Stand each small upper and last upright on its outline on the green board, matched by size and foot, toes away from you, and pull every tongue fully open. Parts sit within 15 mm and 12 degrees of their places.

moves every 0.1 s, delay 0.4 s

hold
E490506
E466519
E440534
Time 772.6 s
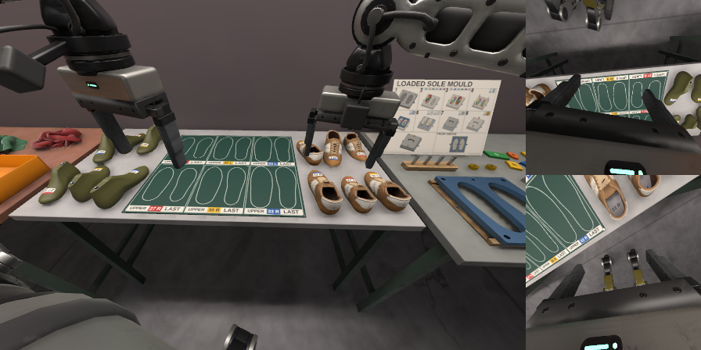C541 R540554325500600500594500465110e590508274 L455543312500600500406500535110e390497280 E520541

E425542
E432538
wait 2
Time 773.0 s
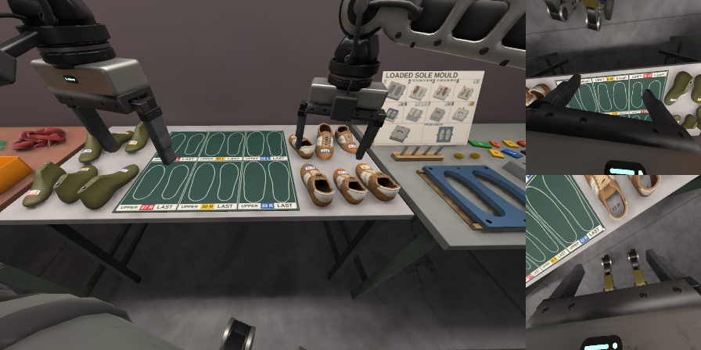C545 R528552329500600500597500476110e584507285 L445542306500600500403500524110e385496268 E514545

hold
hold
hold
hold
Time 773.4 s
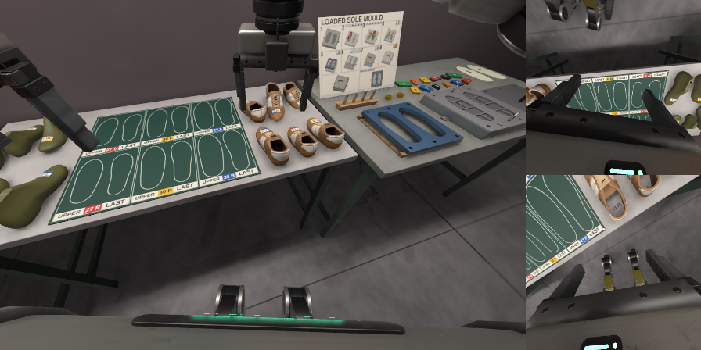C552 R505550334500600500600500499110e570504304 L430539293500600500400500501110e380494242 E500552

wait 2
L499500502501498499500
L496499505502494498500
L492498509503489496500
L488497513503484493500e494512494
L483497517504479491500e493516492
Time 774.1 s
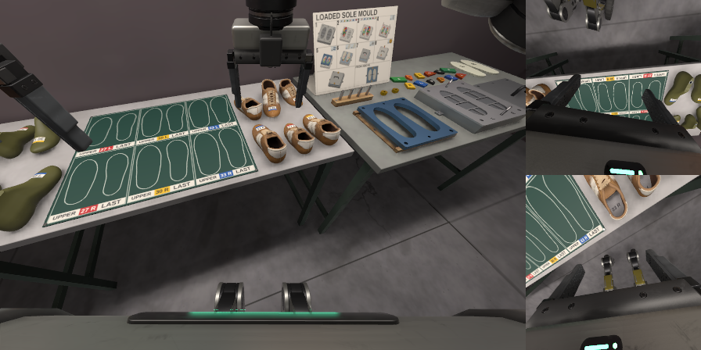C553 R505550335500600500600500500110e569504304 L429539293500600501400500500110e380494241 E500553

L479498521505474489500e491522492
L476500524504470487500e490527494
L472503526503468485500e490532496
L470508528501465483500e491535499
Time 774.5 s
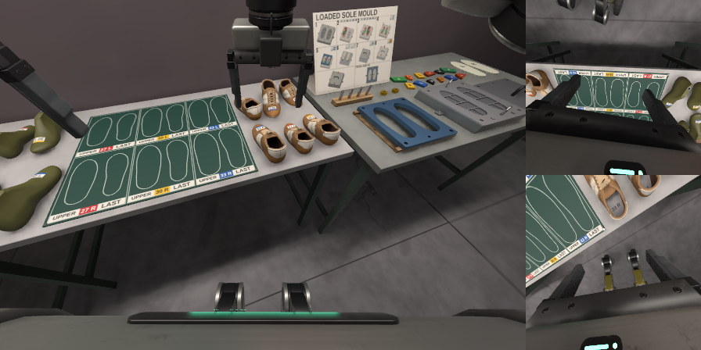C553 R505550335500600500600500500110e569504304 L425538298508600506402509481110e377500238 E500553

L469513530499464482500e493537504
L471519532497463481500e494539509
L475526535494463480500e498541514
L481532538491465480500e501541523
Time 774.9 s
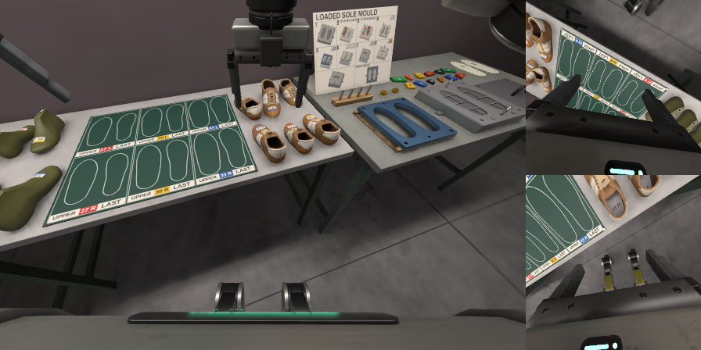C553 R505550335500600500600500500110e569504304 L414539309524595518426530440110e373513237 E500553

L489537540488466481500e505537528
L498538542486468483500e509533534
L507539543485471485500e512527537
L515538545484473488500e516521541
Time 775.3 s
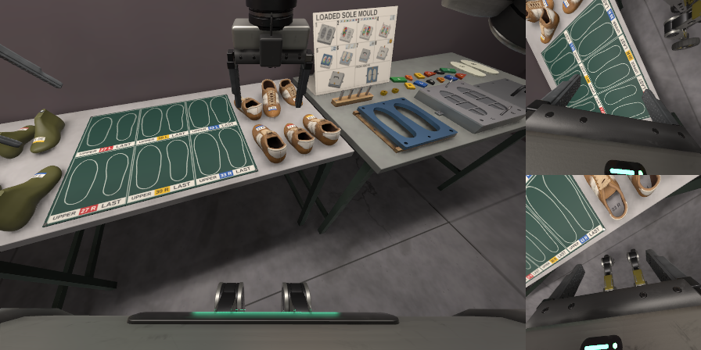C553 R505550335500600500600500500110e569504304 L402549324539587529481539410110e372532243 E500553

L521534545483475492500e520514545
L526529543484477495500e522507544
L528523540486479499500e523501541
L527517537488481502500e524495539
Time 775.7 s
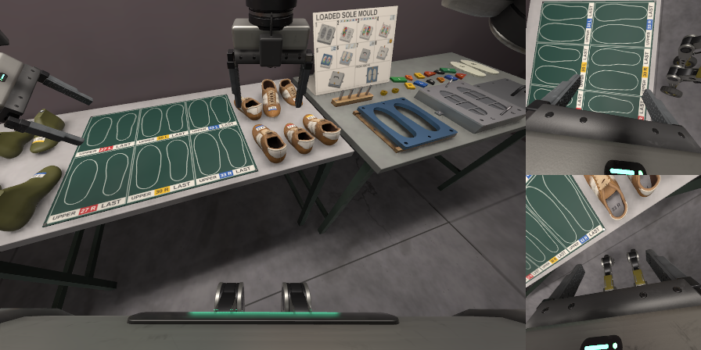C553 R505550335500600500600500500110e569504304 L402565342547583530533515407110e377544260 E500553

L525511535490482505500e525490536
L521505532492483507500e526488533
L518500528495484507500e524487529
L514497524497486508500e521486522
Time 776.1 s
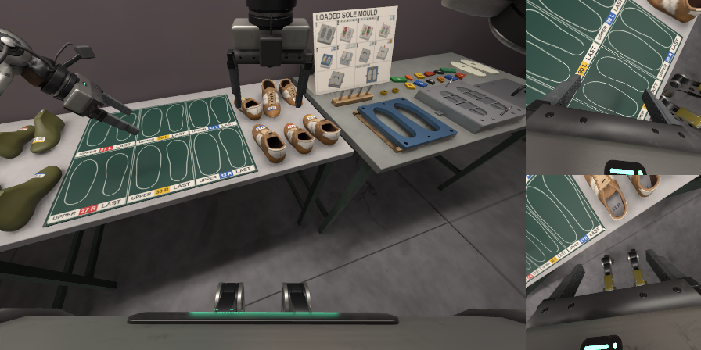C553 R505550335500600500600500500110e569504304 L414577361542587525562492422110e388545279 E500553

L510494520498488508500e518484517
L508492517500489507500e515486514
L505493514501491505500e512490510
L503495509500494504500
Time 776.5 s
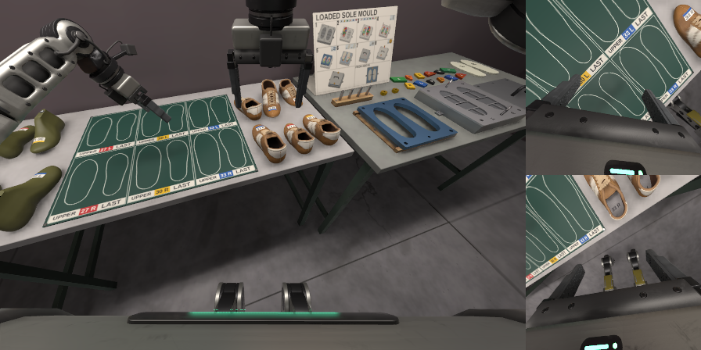C553 R505550335500600500600500500110e569504304 L423579374527593523581491442110e399539292 E500553

L501497505
L501498502
L500499500501500500500
hold
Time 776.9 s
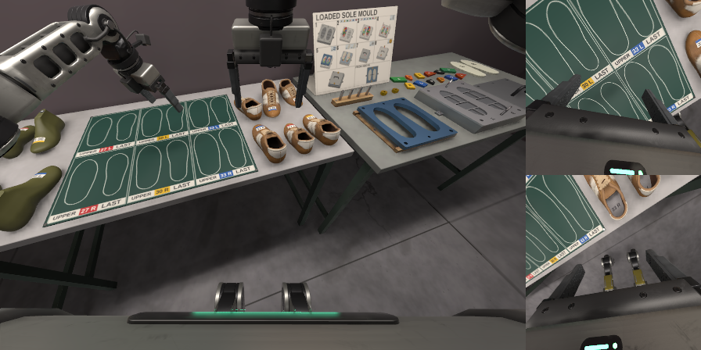C553 R504550335500600500600500500110e569504304 L426577381515595526589499455110e405534297 E500553

hold
R502504504501499500500
R506510509502498500478
R514517521504496500500
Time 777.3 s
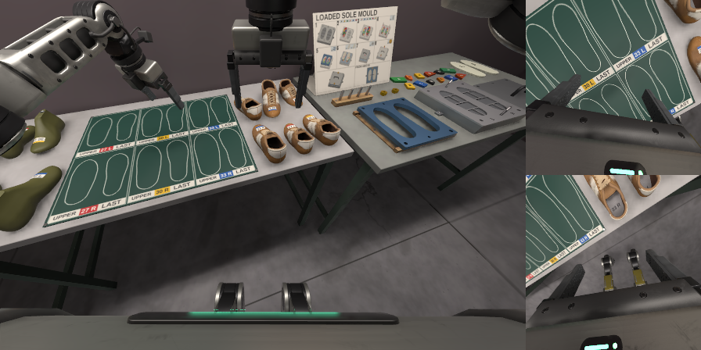C553 R505550335500600500600500500110e569504304 L426576382513596527590500456110e405534298 E500553

R521523532507493500500
R526530540509491501500
R528534544510490501500
R529536545510490502500
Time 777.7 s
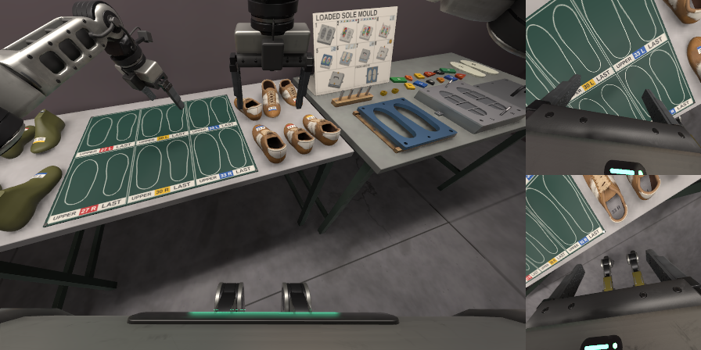C553 R508554339500600503600500503088e572507305 L426576382513596527590500456110e405534298 E500553

R528537545510490502500
R528536544510491502500
R525534541510492502500
R521530533508493502500
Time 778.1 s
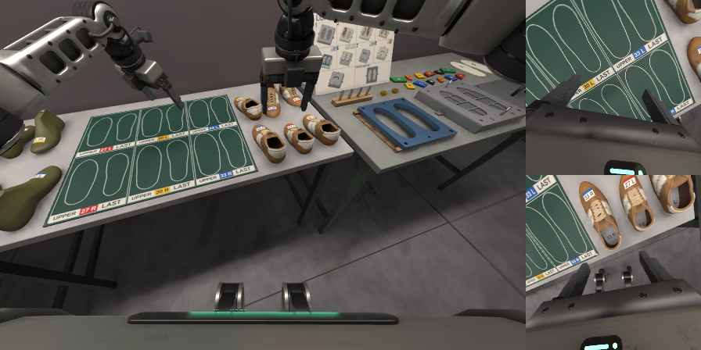C553 R518567356498599515599500516088e579516305 L426576382513596527590500456110e405534297 E500553

R515526524506494502500
R509518515
R504511508502499501500
R500505503
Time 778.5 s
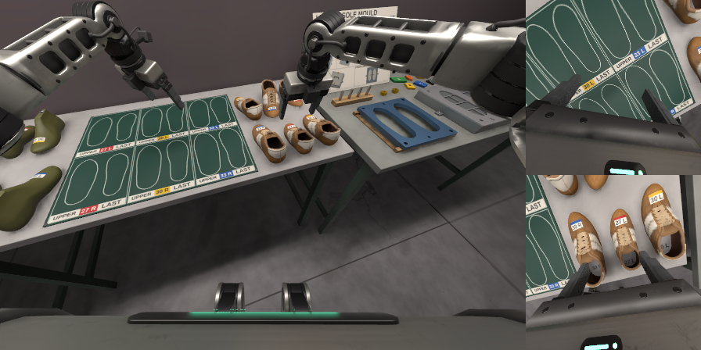C553 R530583374492596528596500529088e583526305 L426576382513596527590500456110e405534297 E500553

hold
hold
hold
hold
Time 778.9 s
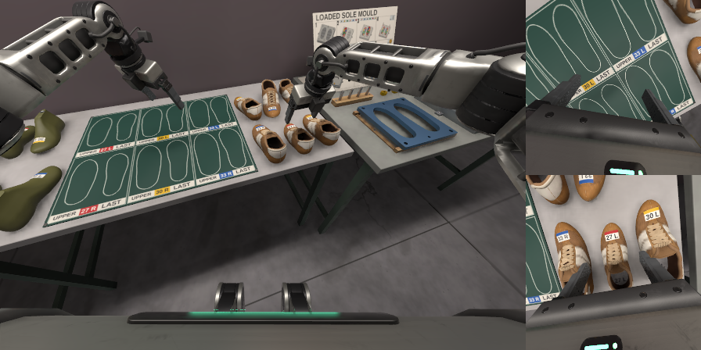C553 R534590380489594532594500533088e583530305 L426576382513596526590500456110e405534297 E500553

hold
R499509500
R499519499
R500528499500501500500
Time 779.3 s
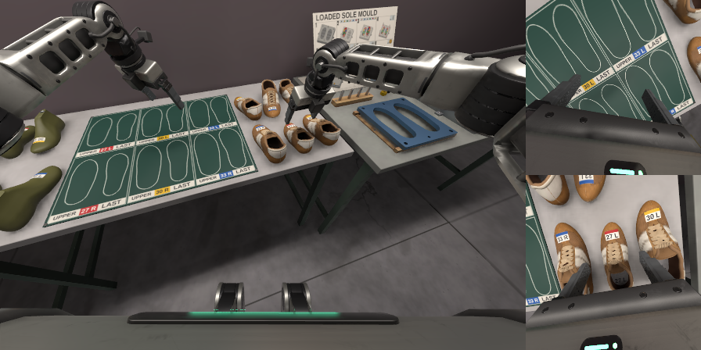C553 R533590380489594532594500533088e583530305 L426576382513596526590500456110e405534297 E500553

R500530500
R500528500
R500523500
R500516500
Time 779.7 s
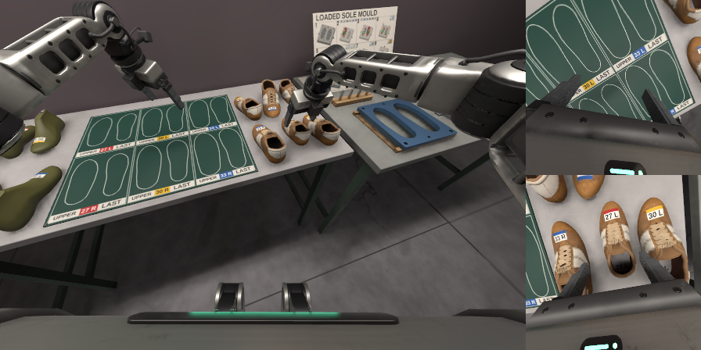C553 R533597379489594532594500533088e582533305 L426576382513596526590500456110e405534297 E500553

R500509500500500500474
hold
hold
R499501500
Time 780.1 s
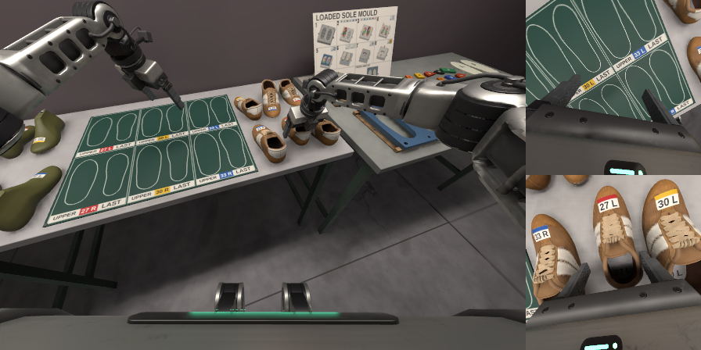C553 R533607379489594532595500532088e580538305 L426576382513596526590500456110e405534297 E500553

R499500500
R499496501500502500500
R500490502500507500500
R502482504500516500500
R503477506500525500500
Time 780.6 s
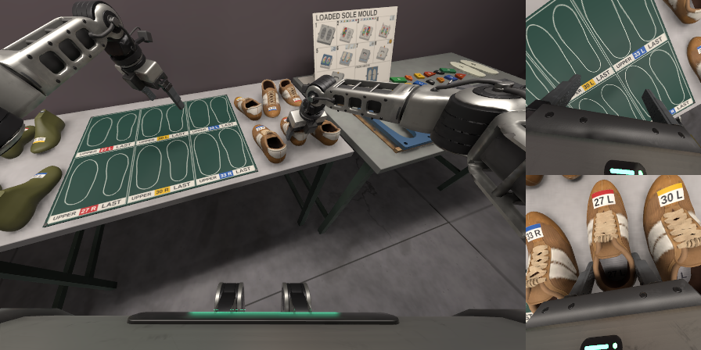C553 R533608380489594532595500532062e580539305 L426576382513596527590500456110e405534297 E500553

R503474507500531500500
R503473508500533500500
R503472508500533500500
R502473507500532500500
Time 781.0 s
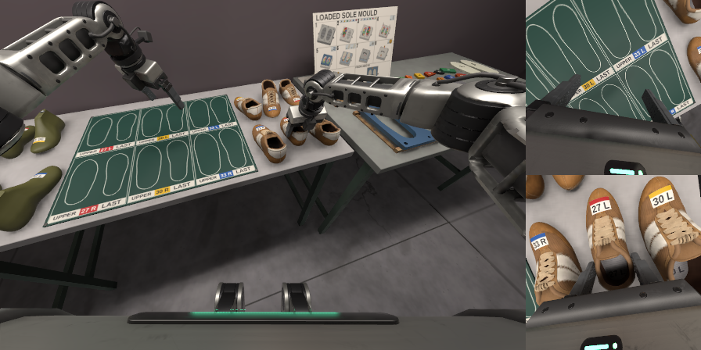C553 R534601381497594534600500509062e578535306 L426576382513596526590500456110e405534297 E500553

R501477505500526500500
R501480503500519500500
R501486502500512500500
R501491501500506500500
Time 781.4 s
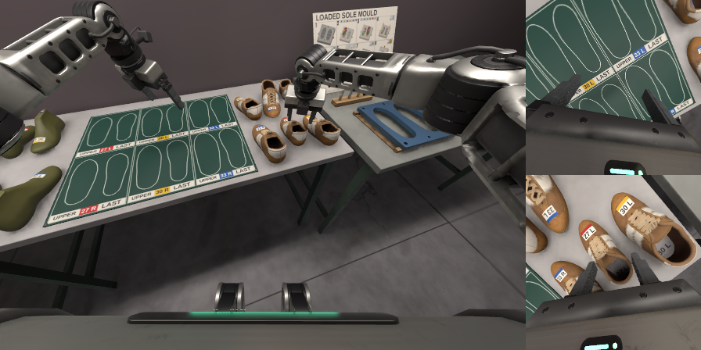C553 R535591384512594532594500466062e568529308 L426576382513596526590500456110e405534297 E500553

R500496500
hold
R500500501
hold
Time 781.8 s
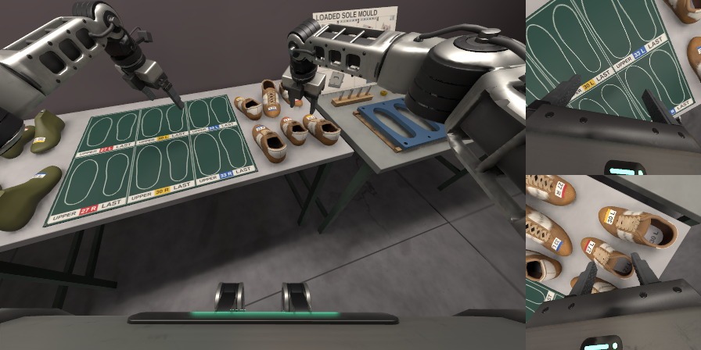C553 R535583385519594528582500443062e563526309 L426576382513596527590500456110e405534297 E500553

hold
R499502500500497500500
R499503501500493499500
R498504504500485499500
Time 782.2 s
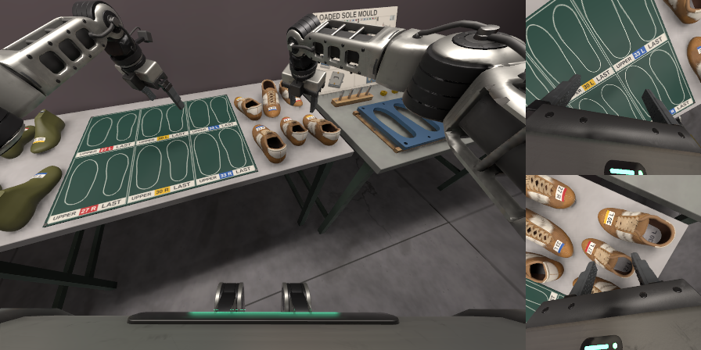C553 R535582386520594528582500442062e562526309 L426576382513596526590500456110e405534297 E500553

R495506506500476500500
R494508506500470500500
R493508506500467500500
R493508506500467500500
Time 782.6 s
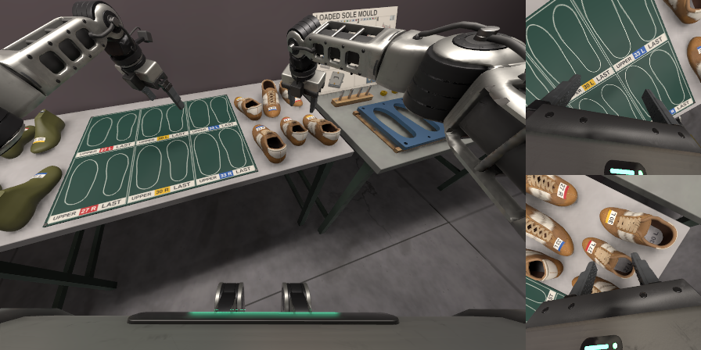C553 R535583386517594530588499453062e564526309 L426576382513596526590500456110e405534297 E500553

R494509506500469500500
R495508505500475500500
R496507503500481500525
R497505501500488500500
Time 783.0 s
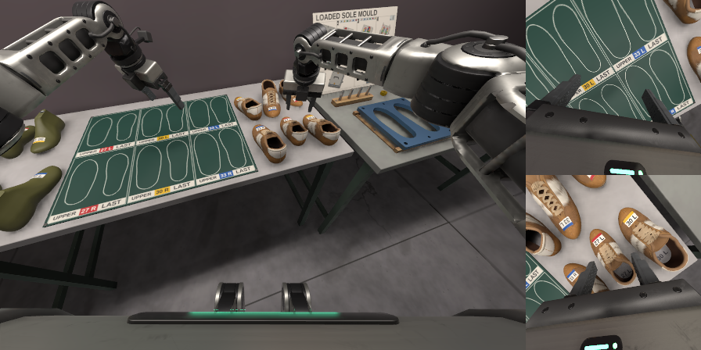C553 R532586389503594534600499493062e568529308 L426576382513596526590500456110e405534297 E500553

R499503500500495500500
hold
hold
R500500501500500500500
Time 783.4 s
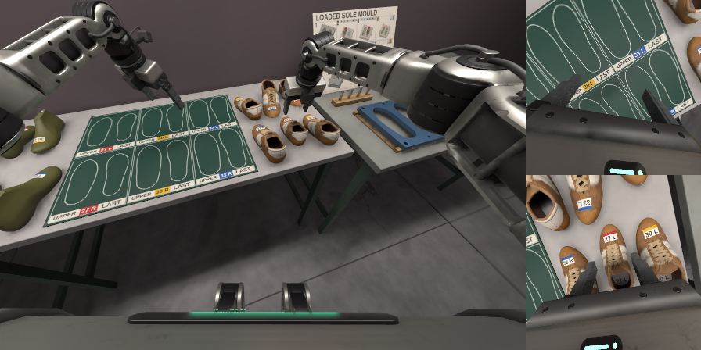C553 R530590391491594533596500528085e567532308 L426576382513596526590500456110e405534297 E500553

hold
R500500500
hold
hold
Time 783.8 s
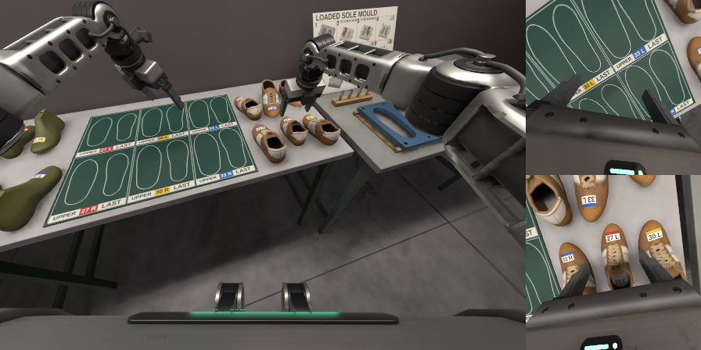C553 R530590391490594533595500530087e567532308 L426576382513596526590500456110e405534297 E500553

R500509500500501500500
R501519499500502501500
R500527499
R500530500
R500528500
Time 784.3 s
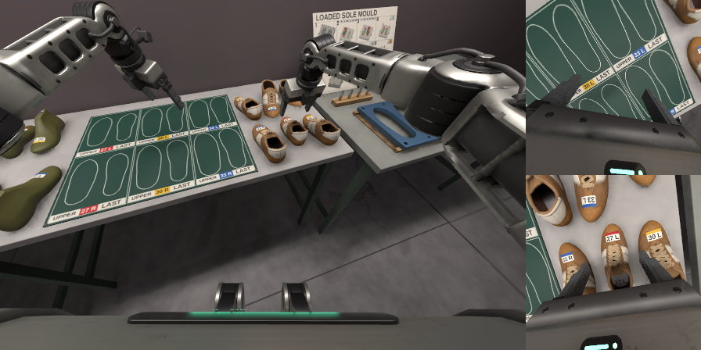C553 R530591391490594533595500530087e567533308 L426576382513596526590500456110e405534297 E500553

R500523500
R500515500
R500509500500500500475
hold
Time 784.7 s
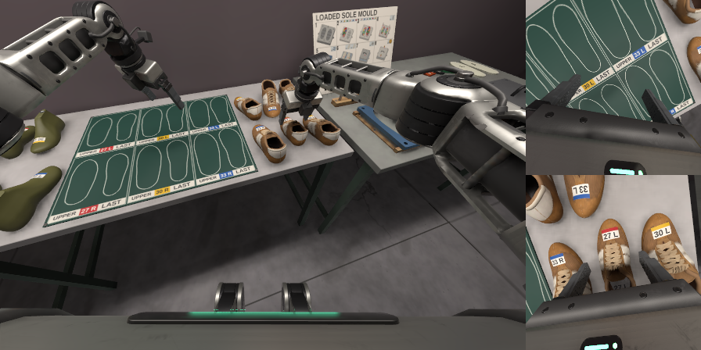C553 R530603390490594533596500528087e565539308 L426576382513596526590500456110e405534297 E500553

hold
hold
R500500500
R501496499500503500500
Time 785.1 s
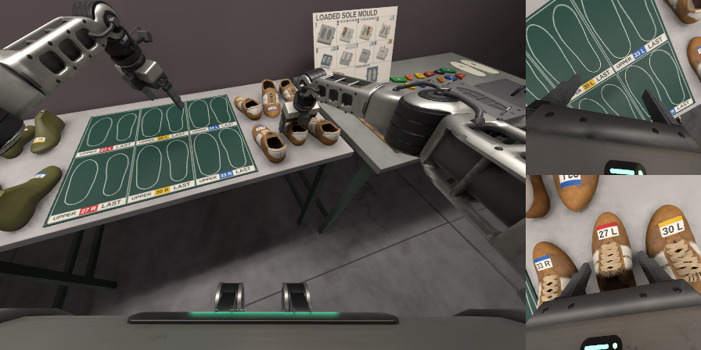C553 R530608391490594533596500528065e563542308 L426576382513596527590500456110e405534297 E500553

R502490499501507500500
R503482498501515499500 L500500500
R505476497500523499500
R506473495500529500500
R507472494500532501500
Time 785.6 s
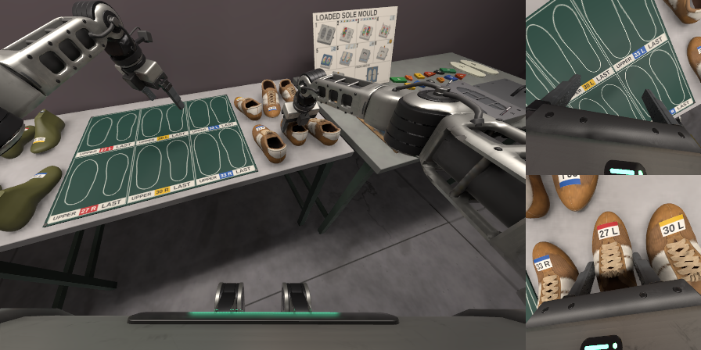C553 R530607390491594533597501525065e565541308 L426576382513596526590500456110e405534297 E500553

R507473494500532500500
R506474494499530500500
R504476495500525500500
R503480496500519500500
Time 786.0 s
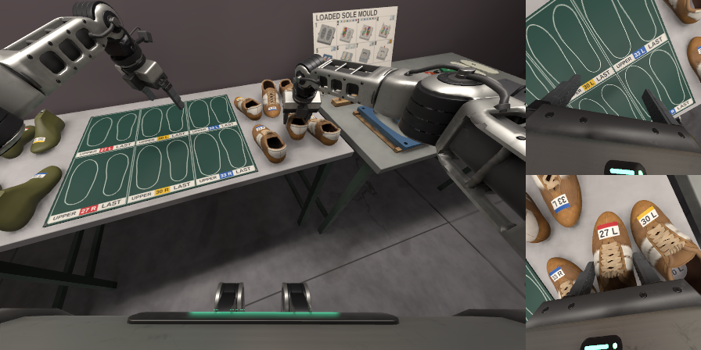C553 R533597388504594535599500488065e567533308 L426576382513596526590500456110e405534297 E500553

R502486497500511500500
R501491499500505500500
R501495500
hold
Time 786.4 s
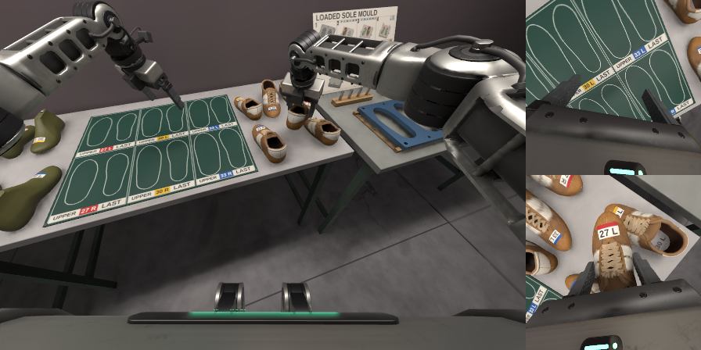C553 R535586386518594530586500449065e563527309 L426576382513596526590500456110e405534297 E500553

hold
hold
B500500503
B500500511
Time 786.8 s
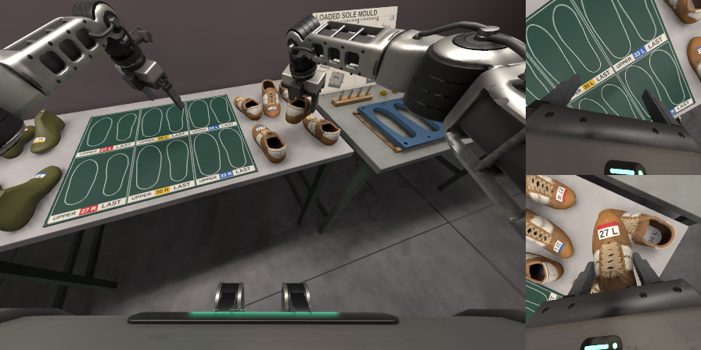C553 R535582386520594529582500443065e563526309 L426576382513596526590500456110e405534297 E500553

B500500523
R499500500 L499500499 B500500535
R498500500 L498500499 B501500545
B501500555
R499500500 B500500563
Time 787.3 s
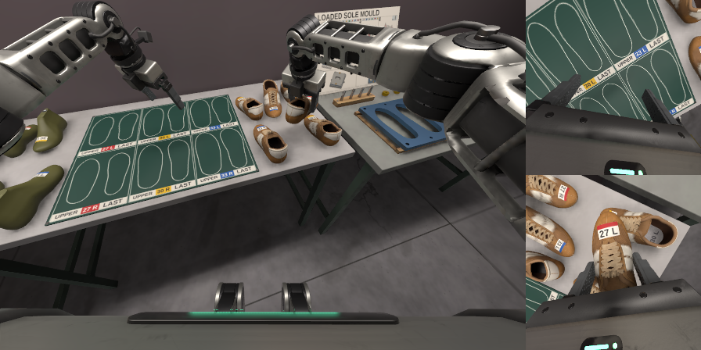C553 R535582386520594529582500443065e561526310 L426576382513596526590500456110e404534296 E500553

L499500500 B500500569
R499499500 L499500499500499500500 B501500572
B501500574
L500500500 B501500575
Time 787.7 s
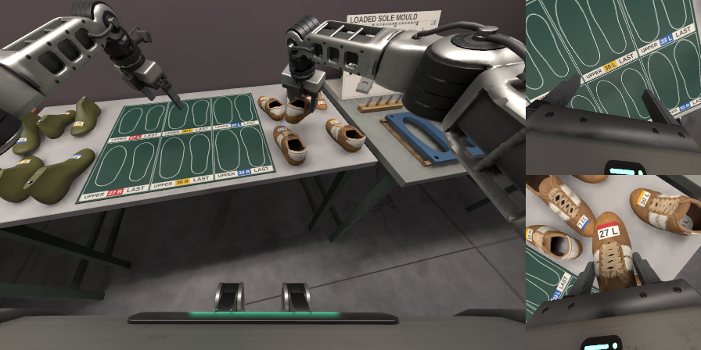C553 R535582386520594528582500443065e560526310 L426576382513596526590500456110e403534294 E500553

B500500574
B500500570
B501500564
B501500556
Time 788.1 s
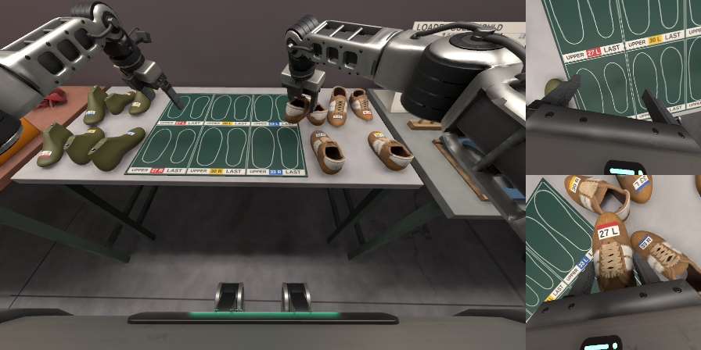C553 R535582386520594528582500443065e559526311 L425576382513596527590500457110e402534294 E500553

B500500547
R501500499 L501500500 B500500537
B500500526
R502500500 L502500501 B500500515
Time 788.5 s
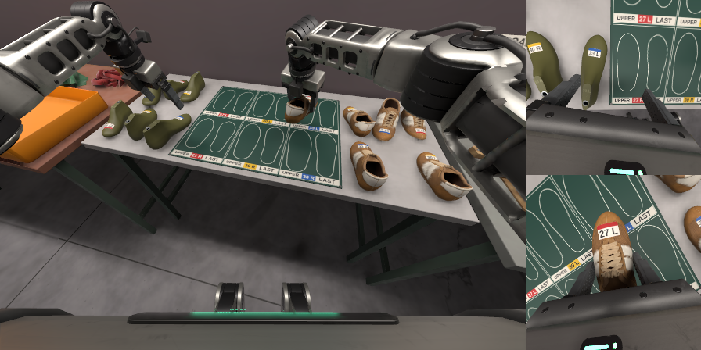C553 R535582386520594528582500443065e560526310 L425576382513596527590500457110e403534295 E500553

L502500501 B503500506
L501500500500501500500 B511500505
R501500501 L500501501 B523500510
B535501517
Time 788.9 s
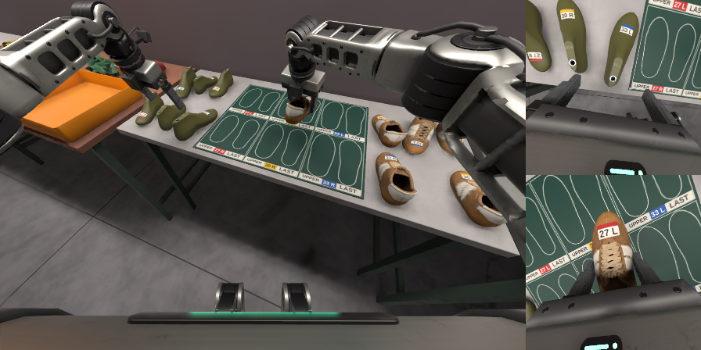C553 R535582386520594529582500443065e562526309 L426576382513596527590500457110e405534297 E500553

B546501522
R499501501 L499501500 B554501526
B559501529
B561502530
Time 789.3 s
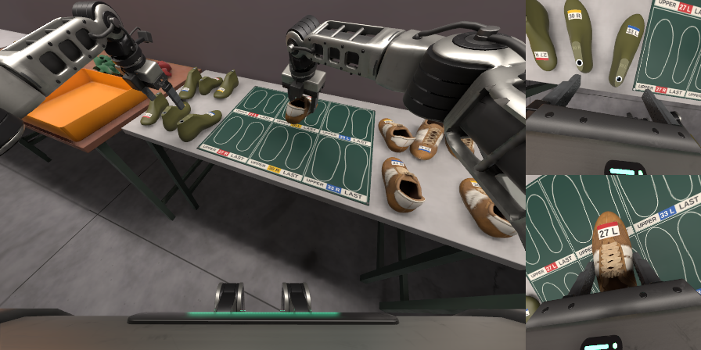C553 R535582386520594529582500443065e562526312 L426576382513595527590500456110e404534299 E500553

R499500500 B561502530
B558502529
B553501526
B545501522
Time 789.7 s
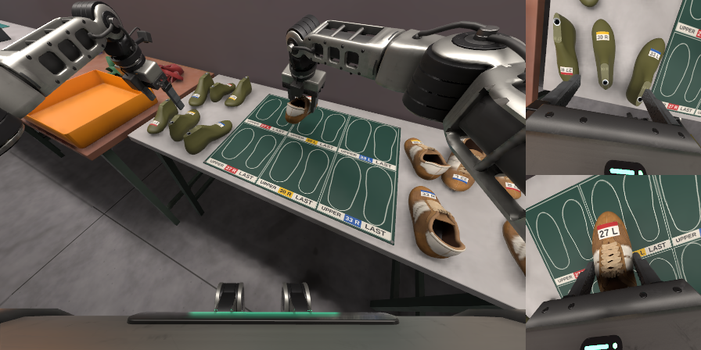C553 R535582386520594529582500443065e562526309 L426576382513596527590500456110e405534297 E500553

B535501517
R501499499 L501499500 B523501512
B511500506
L500498499
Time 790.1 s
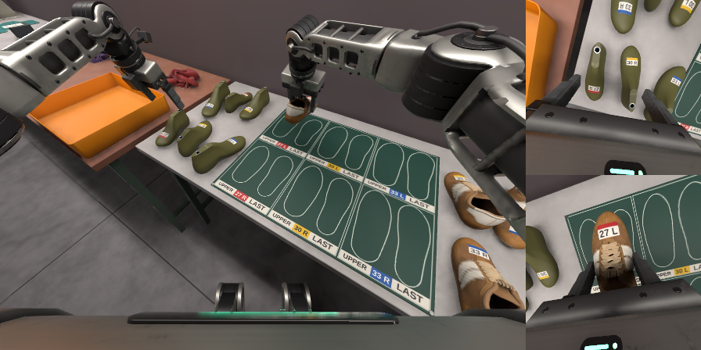C553 R535582386520594528582500443065e562526311 L426576382513596526590500456110e404534299 E500553

hold
hold
hold
hold
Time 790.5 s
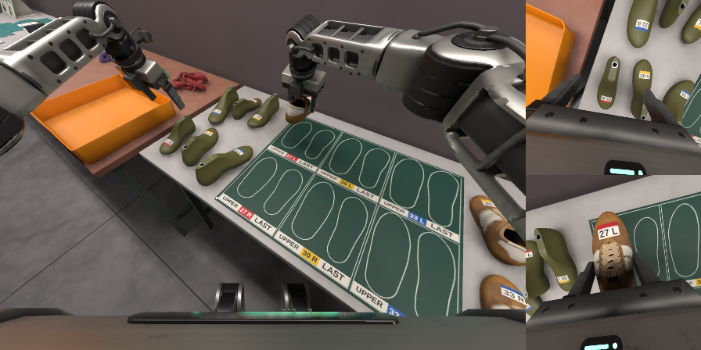C553 R535583386520594528582500443065e563526309 L426576382513596526590500456110e405534297 E500553

hold
R501502502
R502505503499501500500
R501514502
R500523501
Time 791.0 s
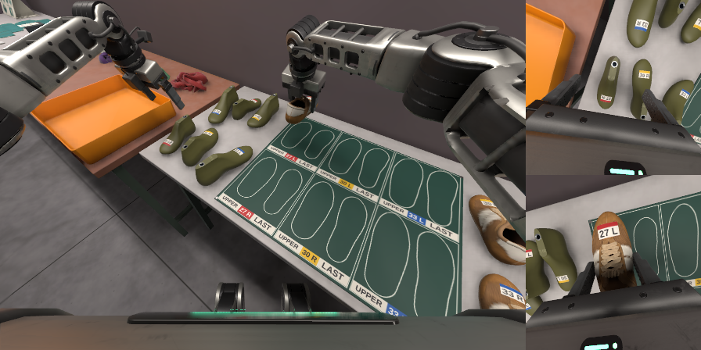C553 R535582386520594529582500443065e562526309 L426576382513596526590500456110e405534297 E500553

R501533501
R500540500
R499538500
R499532500
